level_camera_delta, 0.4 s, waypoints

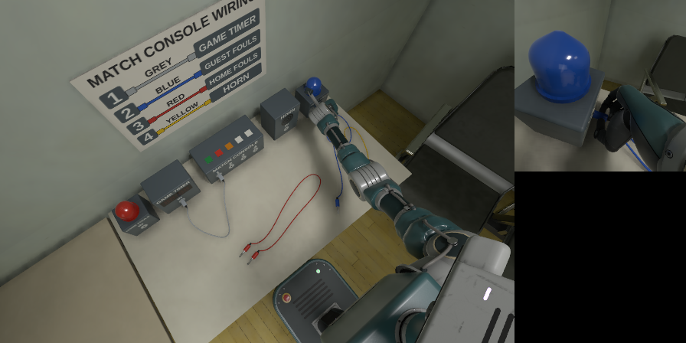R 237 1012 704, -23 91 35, 83 -1 56, 1, tips 15 35 105, 18 58 107, 7 45 63, -10 43 56, -22 41 51. Base. Camera 1042, -4 92 38, 100 4 0

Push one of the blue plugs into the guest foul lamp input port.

R495498501500500500499t505515493i503485491m500500500r500500500l501500501 B500500500
